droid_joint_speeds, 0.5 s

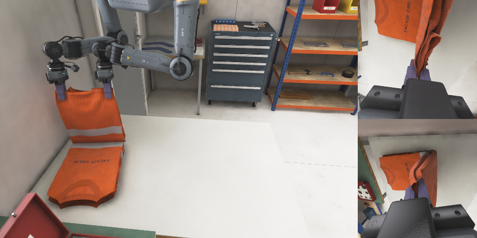R joints -13 -5 -6 116 21 -92 35, 385 -187 332, 18 14 -97, -77 -60 -23, 9. L joints 10 12 -72 110 3 -106 17, 255 -26 332, 18 15 -97, -76 -60 -23, 9. Torso joints 761. Base. Camera 849 776 869, -67 -46 -58, -56 83 0

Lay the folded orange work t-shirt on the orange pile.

[0.22, 0.08, -0.18, -0.24, 0.04, -0.01, 0.20, 0.95, -0.11, 0.05, 0.29, 0.00, -0.01, 0.11, -0.29, 0.95, 0.000, 0.000, 0.000, 0.000]
